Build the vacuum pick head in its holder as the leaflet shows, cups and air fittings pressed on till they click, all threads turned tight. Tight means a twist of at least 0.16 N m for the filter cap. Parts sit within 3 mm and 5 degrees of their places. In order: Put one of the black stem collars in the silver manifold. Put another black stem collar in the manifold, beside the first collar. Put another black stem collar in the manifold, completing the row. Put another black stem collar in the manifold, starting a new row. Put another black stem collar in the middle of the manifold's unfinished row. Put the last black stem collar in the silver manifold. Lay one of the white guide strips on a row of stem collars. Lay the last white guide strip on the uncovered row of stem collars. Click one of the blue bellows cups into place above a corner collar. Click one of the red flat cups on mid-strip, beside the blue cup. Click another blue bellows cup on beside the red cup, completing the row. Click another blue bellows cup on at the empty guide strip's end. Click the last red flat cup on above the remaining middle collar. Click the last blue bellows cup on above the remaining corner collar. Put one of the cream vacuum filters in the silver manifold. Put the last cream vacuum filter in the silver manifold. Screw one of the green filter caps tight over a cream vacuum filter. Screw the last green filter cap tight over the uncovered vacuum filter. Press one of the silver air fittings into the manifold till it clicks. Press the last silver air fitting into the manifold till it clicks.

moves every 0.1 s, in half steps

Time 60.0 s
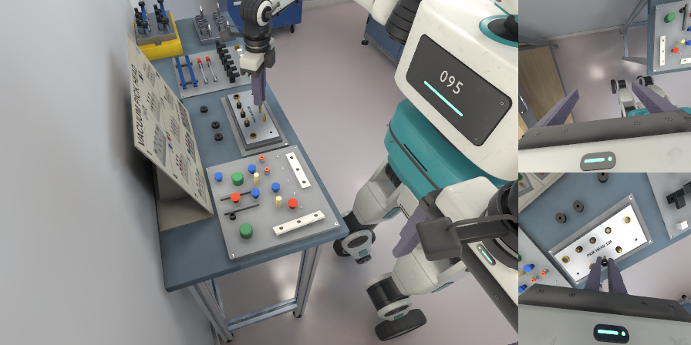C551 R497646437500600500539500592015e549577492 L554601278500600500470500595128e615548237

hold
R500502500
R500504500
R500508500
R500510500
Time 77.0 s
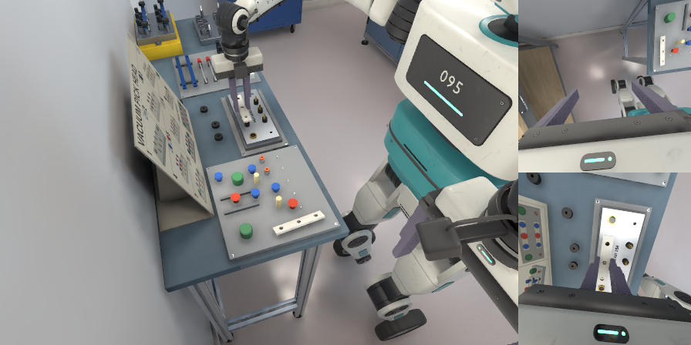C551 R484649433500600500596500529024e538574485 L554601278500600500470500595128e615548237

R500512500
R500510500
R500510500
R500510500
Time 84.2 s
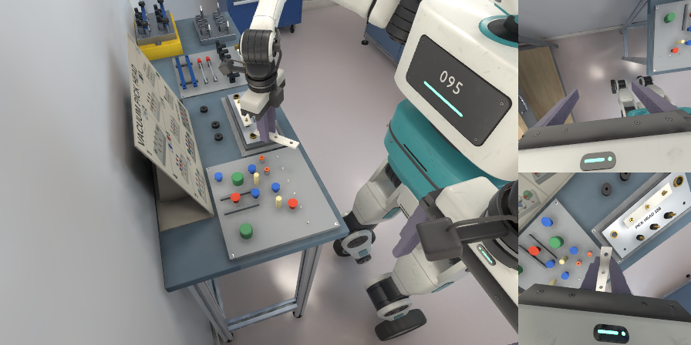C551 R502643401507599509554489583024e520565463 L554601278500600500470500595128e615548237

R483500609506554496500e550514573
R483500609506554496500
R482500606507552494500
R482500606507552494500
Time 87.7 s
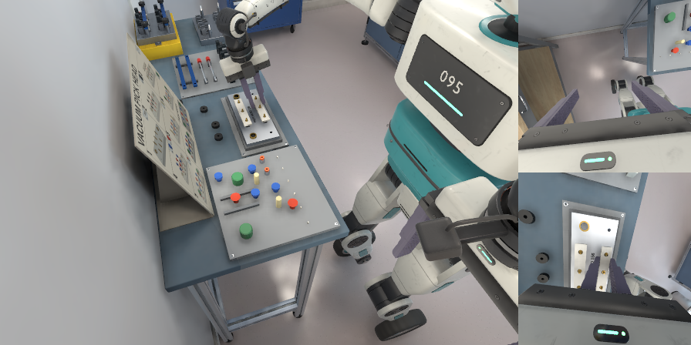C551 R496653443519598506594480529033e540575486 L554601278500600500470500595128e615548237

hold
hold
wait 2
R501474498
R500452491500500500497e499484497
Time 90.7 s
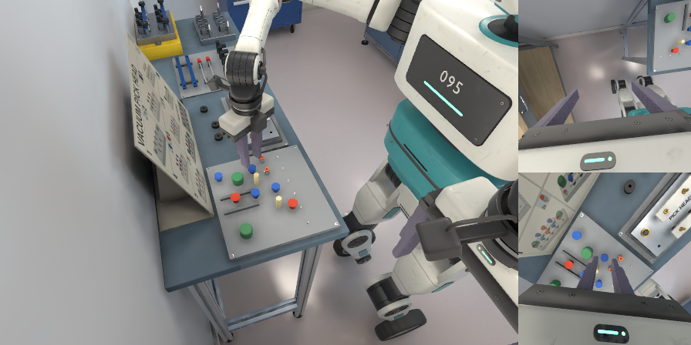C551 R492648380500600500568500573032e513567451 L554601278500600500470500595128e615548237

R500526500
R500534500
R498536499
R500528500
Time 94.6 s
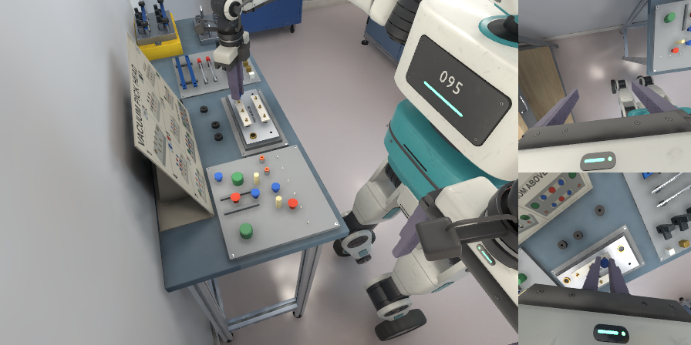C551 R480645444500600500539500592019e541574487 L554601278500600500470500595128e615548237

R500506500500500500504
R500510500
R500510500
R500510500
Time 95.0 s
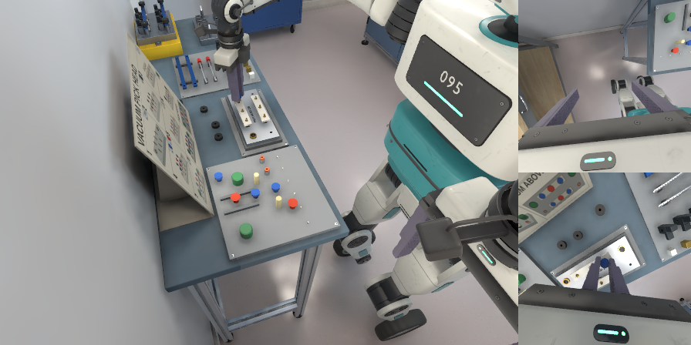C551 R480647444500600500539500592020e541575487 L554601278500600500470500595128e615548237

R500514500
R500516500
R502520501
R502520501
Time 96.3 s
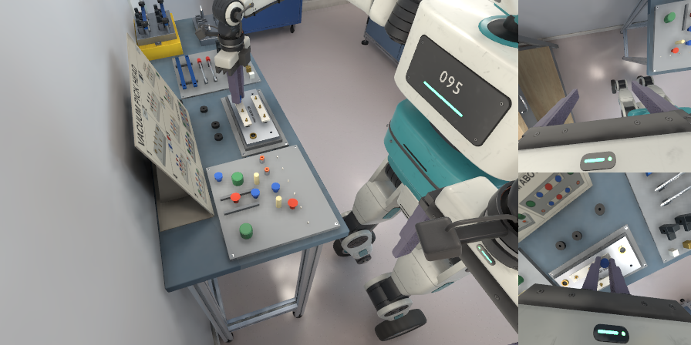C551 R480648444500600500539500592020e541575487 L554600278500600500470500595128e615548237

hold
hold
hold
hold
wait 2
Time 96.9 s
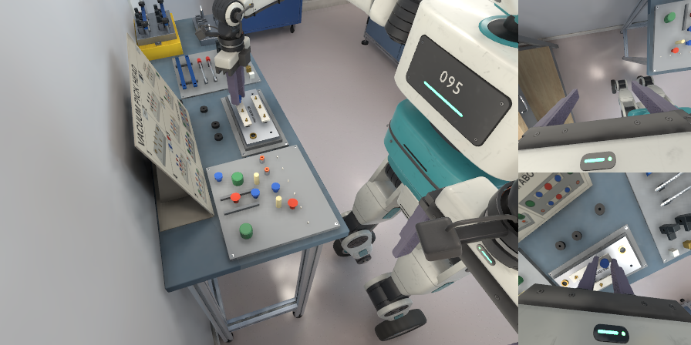C551 R480648444500600500539500592030e541575487 L554601278500600500470500595128e615548237

R501476498500500500505
R501454489e497484497
R501456454e481476485
R501472417
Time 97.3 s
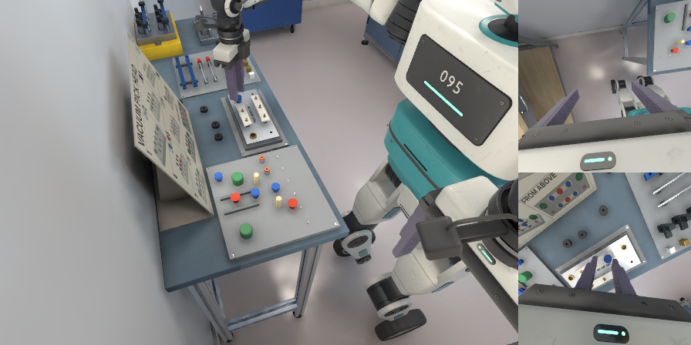C551 R480641439500600500539500592035e540572486 L554600278500600500470500595128e615548237

R501488397500494500500
R503498393500488500500
R504502392500488500500
R502502391498488499500e446482436
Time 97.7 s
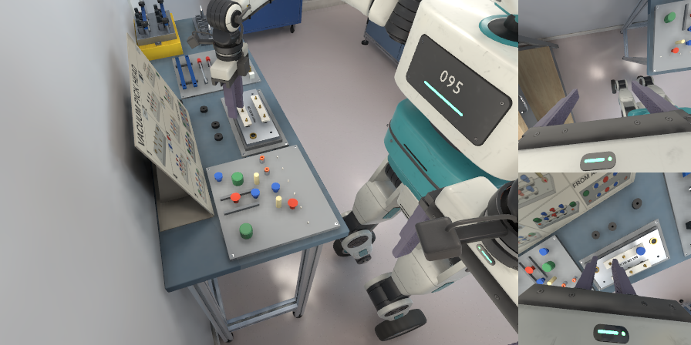C551 R481640416500600501533499594035e528569475 L554601278500600500470500595128e615548237

R502502391498486499500e448482430
R502500391500486500500e453482426
R502502391498488499500
R501502393497488501500
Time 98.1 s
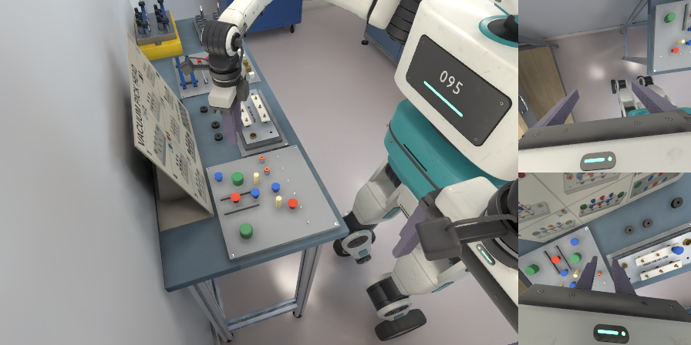C551 R481640392500600501523499597035e516565457 L554601278500600500470500595128e615548237

R502506391497486501500
R502510391499486502500
R501520397500486500500
R501528406498488499500
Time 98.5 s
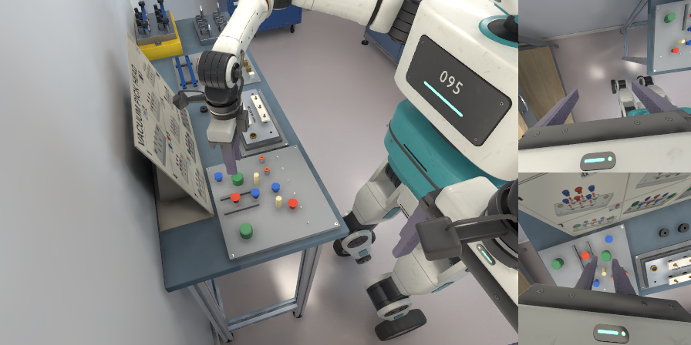C551 R481643368500600501513499599035e509566437 L554601278500600500470500595128e615548237

R500530428497488501500e490510436
R499526453499488502500
R499514478499492502500
R499504493
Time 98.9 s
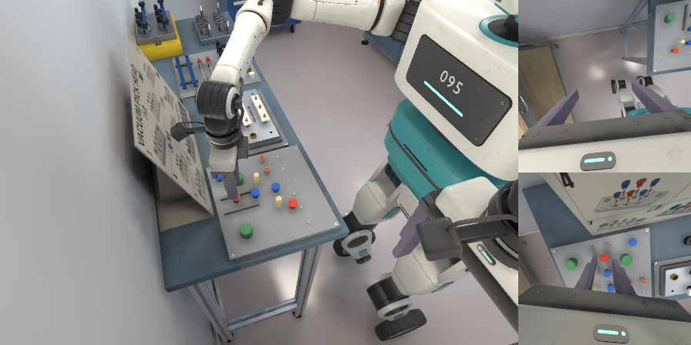C551 R482648357500600501505499600035e507568426 L554601278500600500470500595128e615548237

hold
hold
R500512500
R500526500
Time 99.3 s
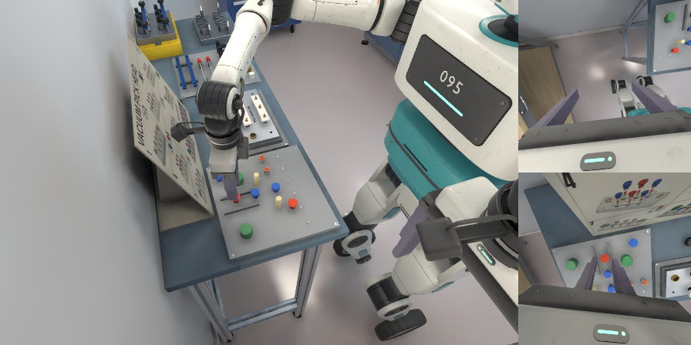C551 R481649357500600500505500600035e507569426 L554601278500600500470500595128e615548237

R499534502
R499534502
R500528500
R502520501
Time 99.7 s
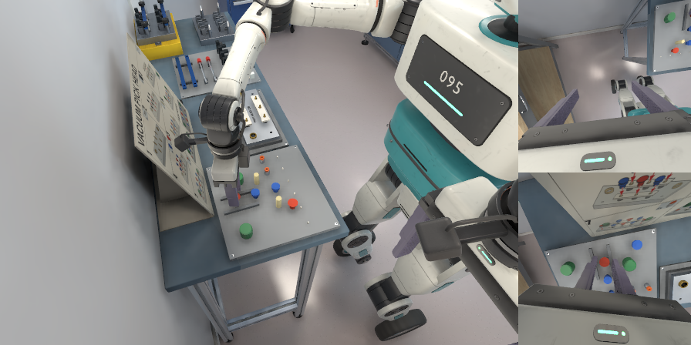C551 R481655357500600500505500600035e507572426 L554601278500600500470500595128e615548237

R500510500
hold
hold
R500500500500500500481
hold
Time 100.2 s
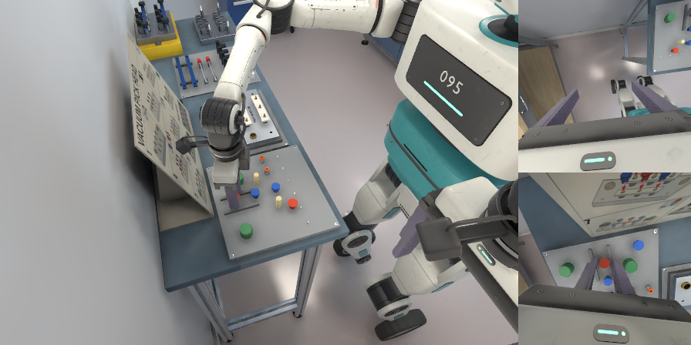C551 R482657357500600500505500600035e507573425 L554601278500600500470500595128e615548237

hold
hold
hold
hold
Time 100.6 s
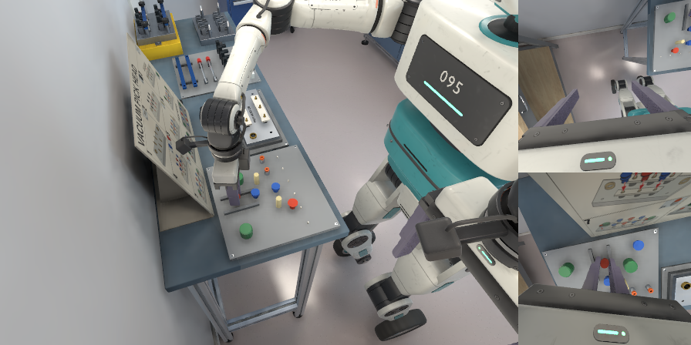C551 R482657357500600500505500600019e507573425 L554601278500600500470500595128e615548237

hold
R500478500
R500452500
R501428503
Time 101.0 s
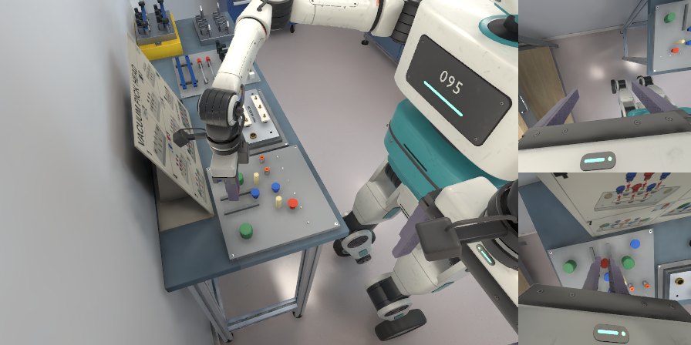C551 R482650357500600500505500600019e507571426 L554601278500600500470500595128e615548237

R501418512
R501432542
R501460575
R503482594
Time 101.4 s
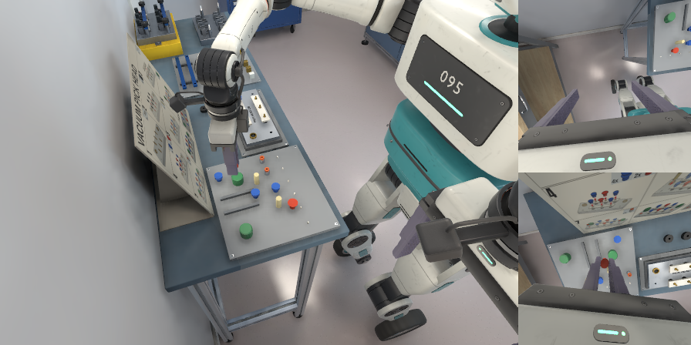C551 R482638366500600500505500600019e509564436 L554601278500600500470500595128e615548237

R502494600e524492588
R502500600
R504500601
R503502603
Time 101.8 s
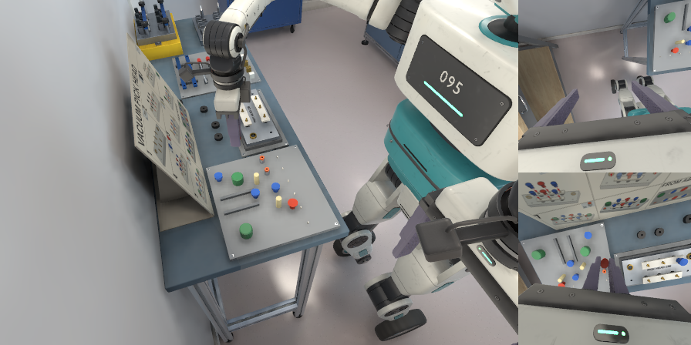C551 R483637391500600500505500600019e516564456 L554601278500600500470500595128e615548237

R502502600
R502500600
R502498600
R502500600
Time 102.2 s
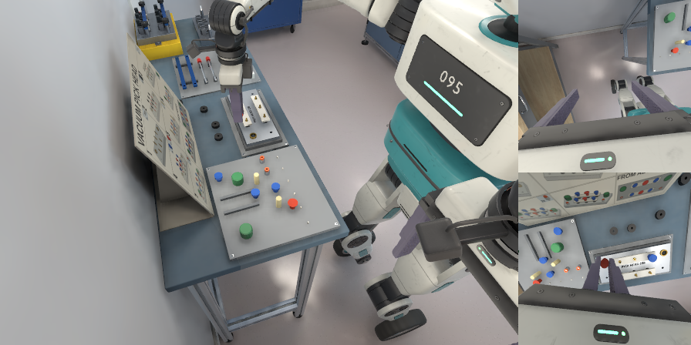C551 R483637413500600499505501600019e526568473 L554601278500600500470500595128e615548237

R502502600e553512557
R503510594e552512550
R503520580
R502532549
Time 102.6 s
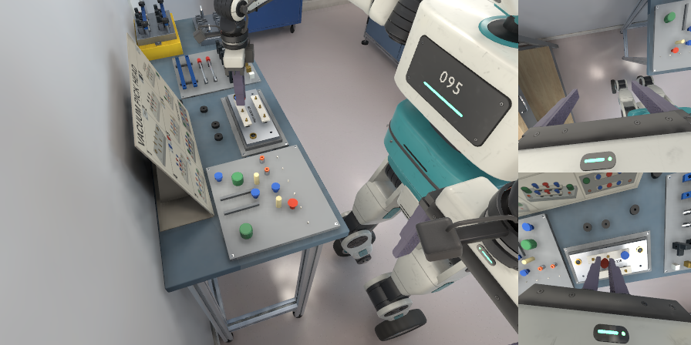C551 R484641432500600499505501600019e537571484 L554601278500600500470500595128e615548237

R500536520
R500524504
R500508500
hold
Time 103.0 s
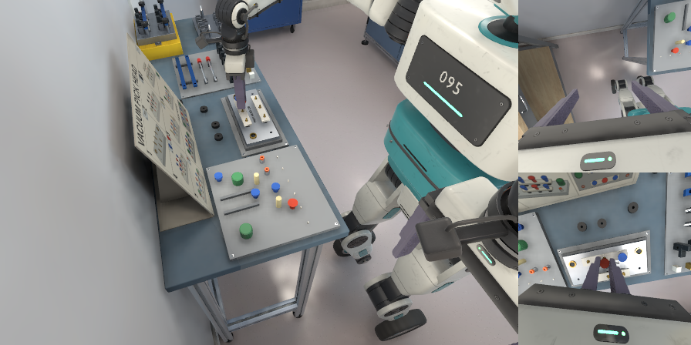C551 R484645433500600500505500600021e538573485 L554601278500600500470500595128e615548237

hold
hold
R500502500
R500506500
R500510500
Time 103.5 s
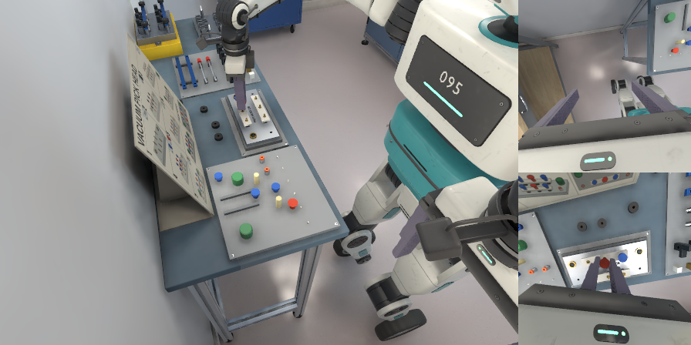C551 R484645433500600500505500600023e538573485 L554601278500600500470500595128e615548237

R500510500
R500510500
R500514500
R500516500
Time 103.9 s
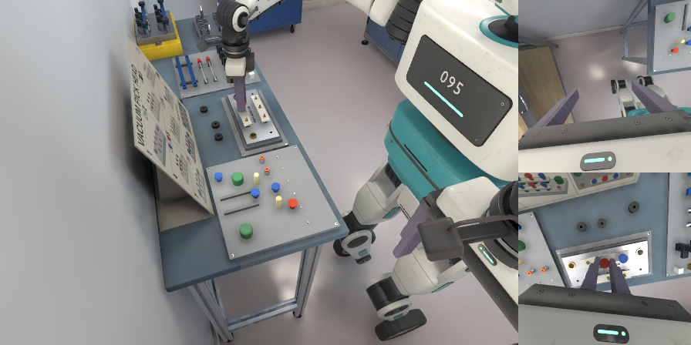C551 R484647433500600500505500600023e538573485 L554600278500600500470500595128e615548237

R500520500
R500520500
R500514500
R500502500
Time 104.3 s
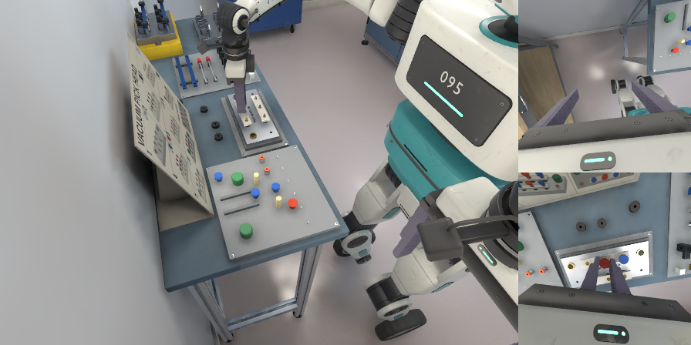C551 R484648433500600500505500600023e538574485 L554601278500600500470500595128e615548237

R500498500
R500496500
R500494500
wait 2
R500498500
R500500500500500500510
R500502500
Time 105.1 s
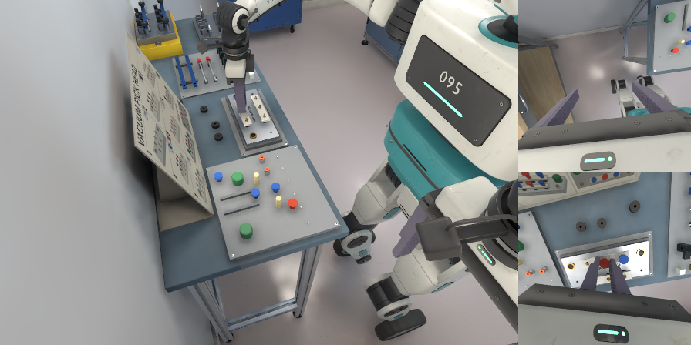C551 R484648433500600500505500600023e538574485 L554600278500600500470500595128e615548237

hold
hold
hold
hold
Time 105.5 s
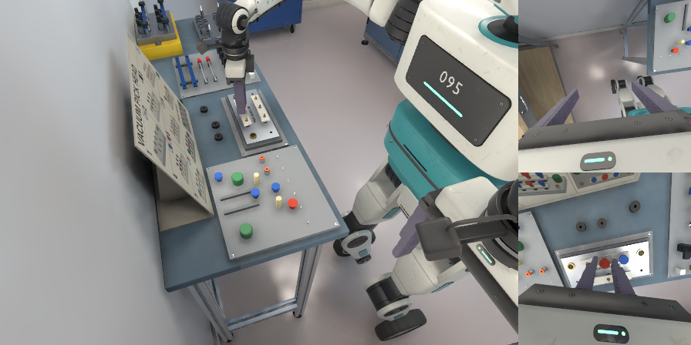C551 R484648433500600500505500600033e538574485 L554601278500600500470500595128e615548237

hold
hold
R501476498
R499456488
R489458457
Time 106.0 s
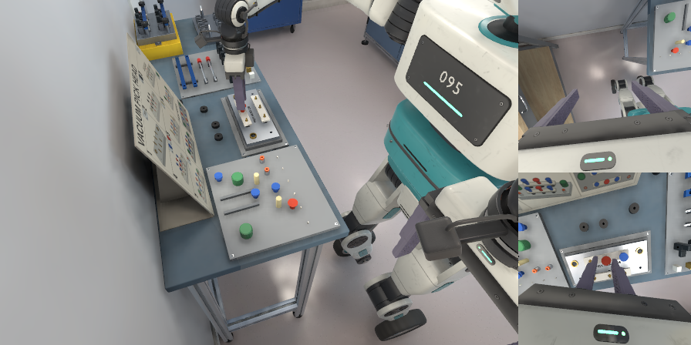C551 R483642431500600500505500600033e538573484 L554600278500600500470500595128e615548237

R480472425
R475488405e440474439
R474498398e439474430
R475502396
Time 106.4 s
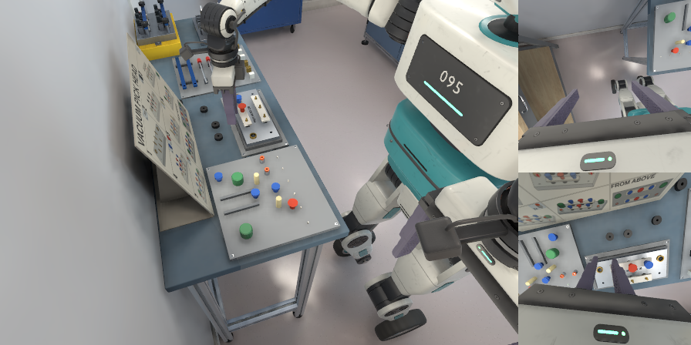C551 R479640413500600500505500600033e525568472 L553600278500600500470500595128e615548237

R477504397
R475506396
R474512398
R475522405
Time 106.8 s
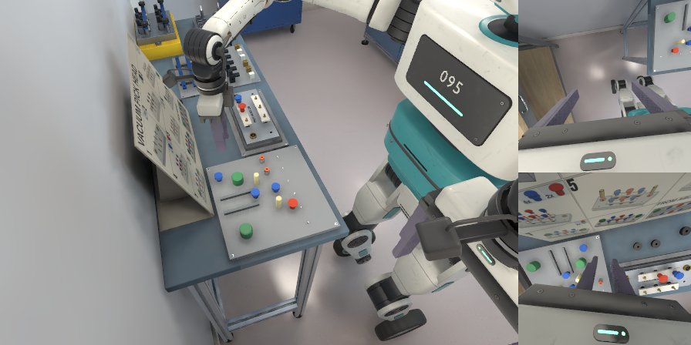C551 R473642390501600501505499600033e514567452 L554601278500600500470500595128e615548237

R478528413
R483530433e481508436
R488524455
R494512480
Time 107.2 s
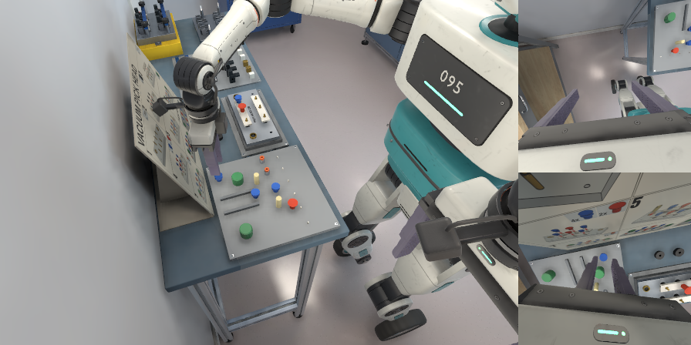C551 R469648374501600500505499600033e509569437 L553601278500600500470500595128e615548237

R498504495
hold
hold
R500514500
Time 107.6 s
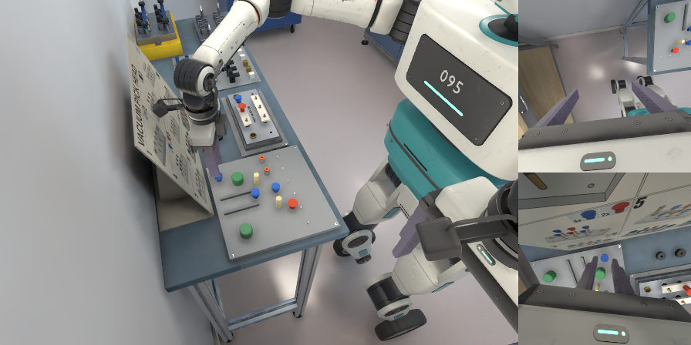C551 R469648374500600500505500600033e509569437 L554601278500600500470500595128e615548237

R502526501
R502534501
R500534500
R500530500
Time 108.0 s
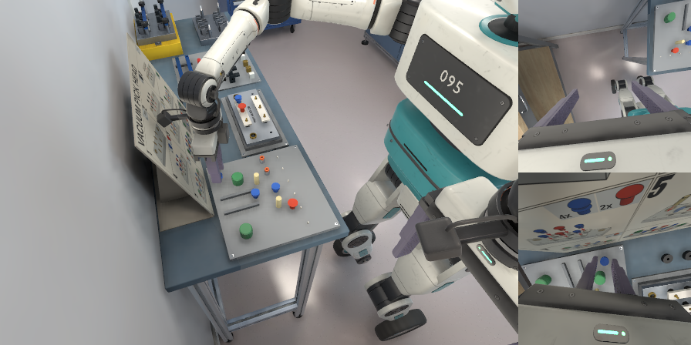C551 R470656374500600500505500600033e508572437 L554601278500600500470500595128e615548237

R500522500
hold
R500502500
R500500500500500500480
hold
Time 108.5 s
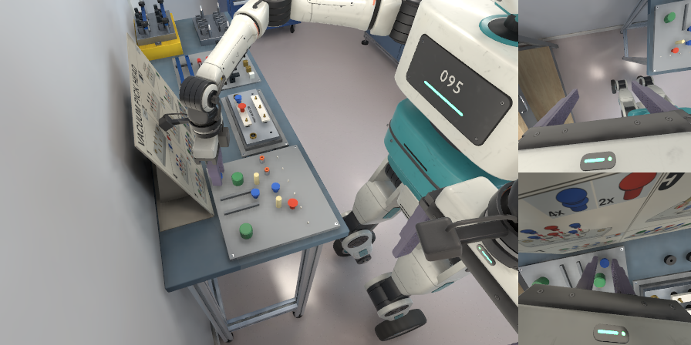C551 R469657374500600500505500600033e508574437 L554601278500600500470500595128e615548237

hold
hold
hold
hold
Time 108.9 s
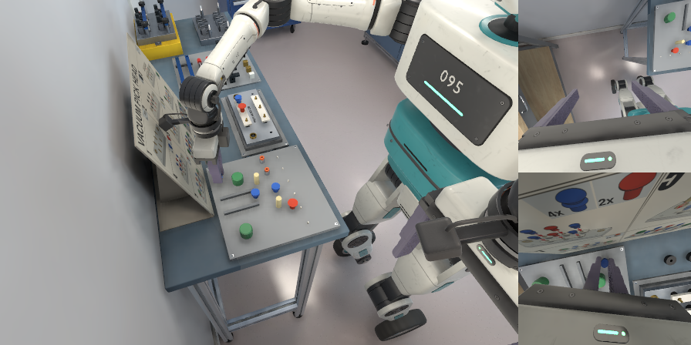C551 R469658374500600500505500600017e508574437 L554601278500600500470500595128e615548237

hold
hold
R500480500
R500456500
R502430501
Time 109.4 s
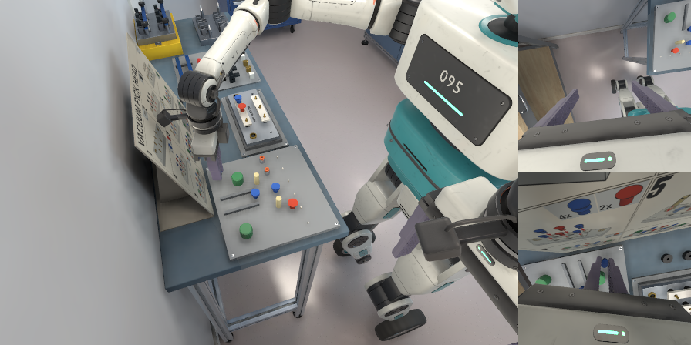C551 R469653374500600500505500600016e508572437 L553601278500600500470500595128e615548237

R505418509
R512432536
R523456565
R530478584
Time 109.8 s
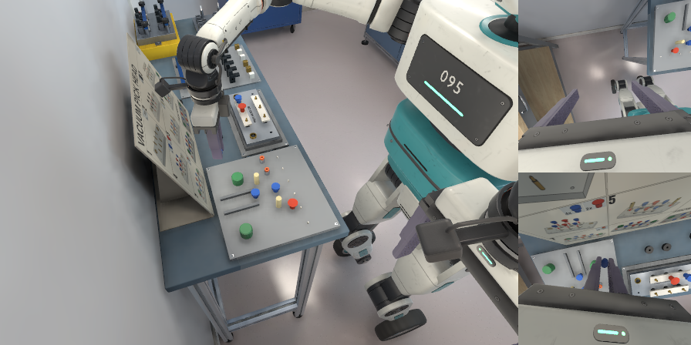C551 R472639382500600500505500600016e511566446 L554601278500600500470500595128e615548237

R533494590e536494585
R535500591e541496583
R534500593
R533500592
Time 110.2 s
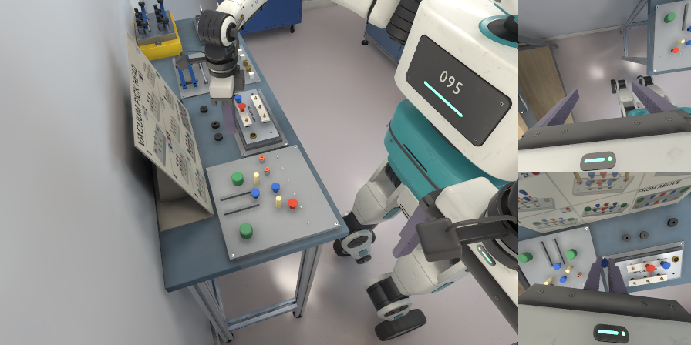C551 R480638402500600500505500600016e521565465 L554601278500600500470500595128e615548237

R533504592
R531512585
R527522572
R515532544
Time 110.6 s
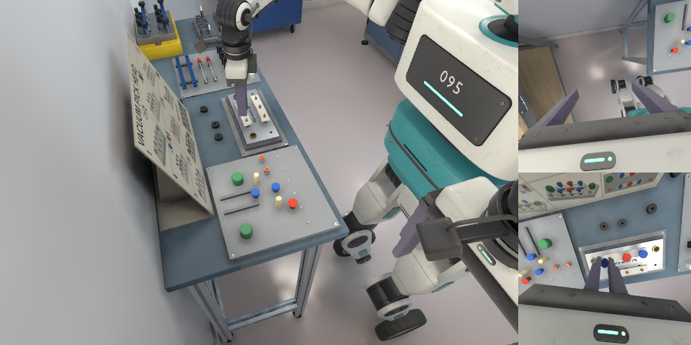C551 R486640420500600500505500600016e532570480 L554601278500600500470500595128e615548237

R505536518
R501522503
R500506500
R500500500
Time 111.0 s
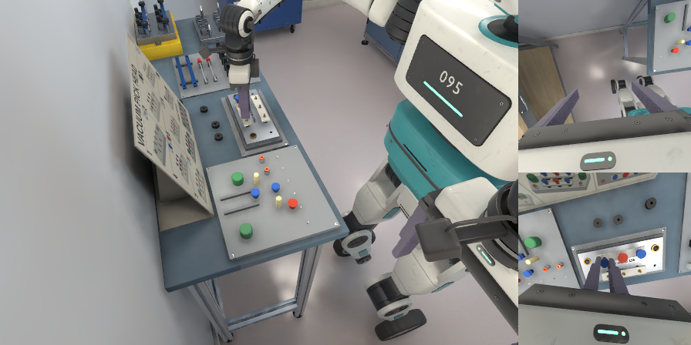C551 R487645422500600500505500600018e534572481 L553601278500600500470500595128e615548237

hold
hold
R500502500
R500506500
R500510500
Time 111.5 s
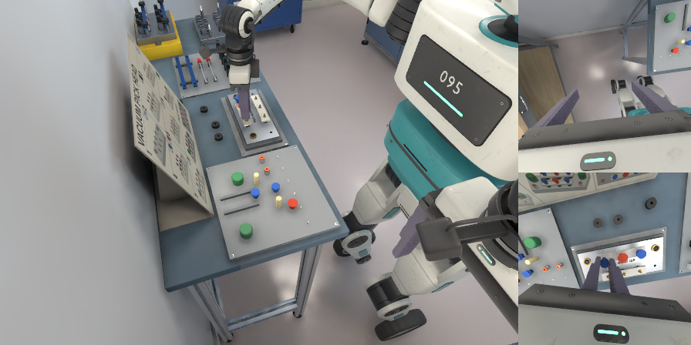C551 R487646422500600500505500600020e534572481 L554601278500600500470500595128e615548237

R500512500
R500512500
R500514500
R500516500
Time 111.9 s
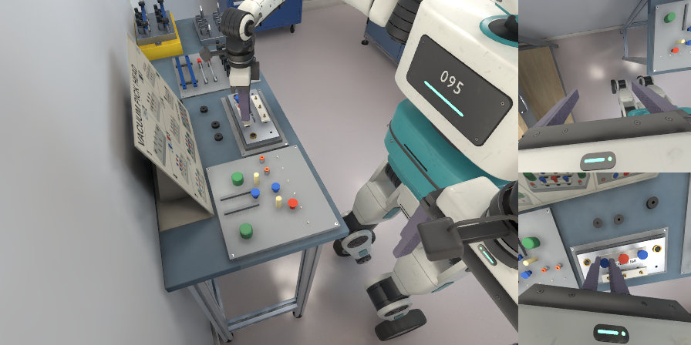C551 R487647422500600500505500600020e533572481 L554600278500600500470500595128e615548237

R500520500500500500500
R502520501
R502512501
R502502501
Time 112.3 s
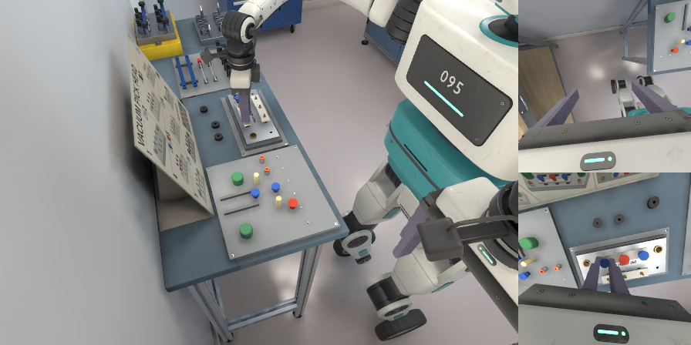C551 R487648422499600500505500600020e533573481 L554601278500600500470500595128e615548237

R500498500
R500496500
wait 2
R500498500
R500502500500500500510
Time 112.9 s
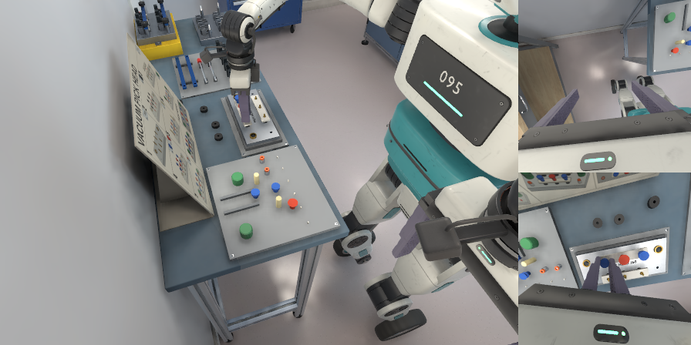C551 R487648422500600500505500600020e533573481 L553601278500600500470500595128e615548237

hold
hold
hold
hold
hold
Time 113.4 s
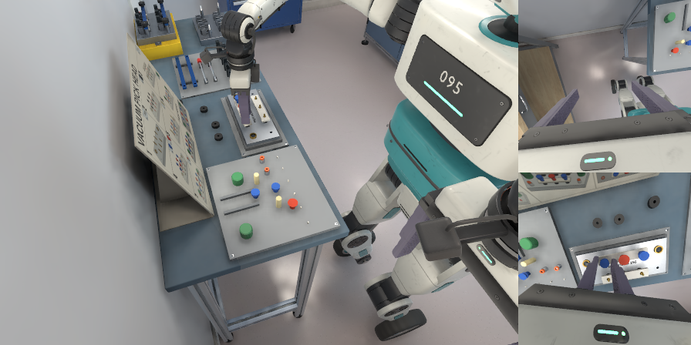C551 R487649422500600500505500600030e533573481 L554601278500600500470500595128e615548237

R501476498
R505454489e499484497
R515456458500500500503e484476482
R525472426e468476465
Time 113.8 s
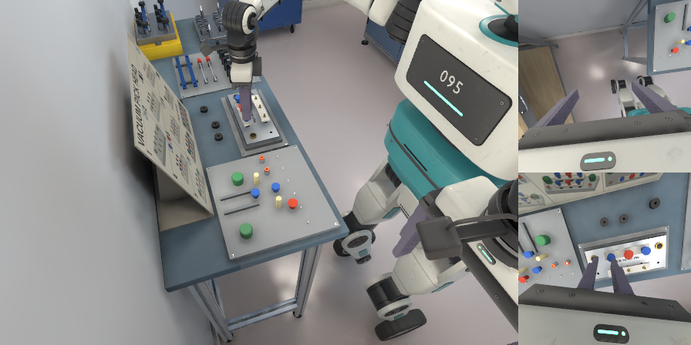C551 R489641416500600500505500600030e532570480 L554601278500600500470500595128e615548237

R532488407e456480451
R534498401e452480441
R535504399
R535504399
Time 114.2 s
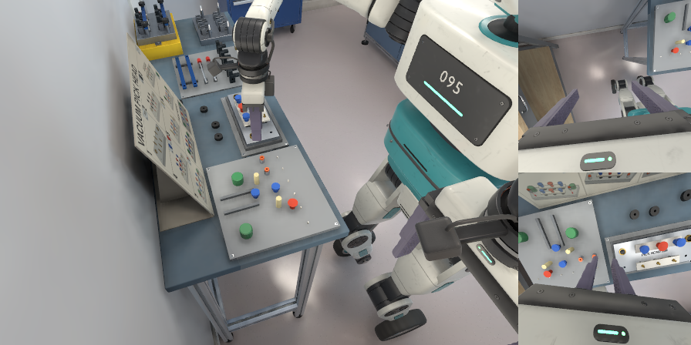C551 R496640397500600501505499600033e522566467 L554601278500600500470500595128e615548237

R535506399
R535512399
R533522403e465494413
R529530412
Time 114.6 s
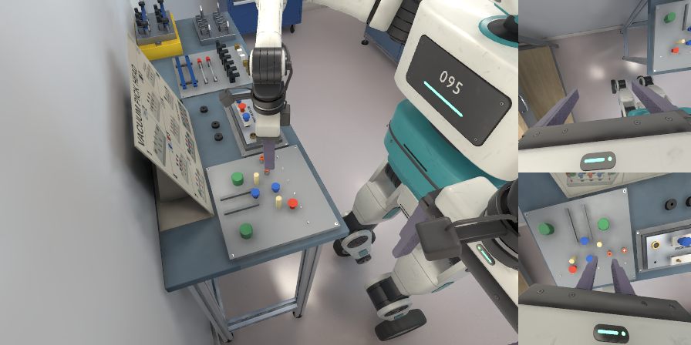C551 R504644373500600501505499600033e513564448 L554601278500600500470500595128e615548237

R522528433
R514524456
R507514479
hold
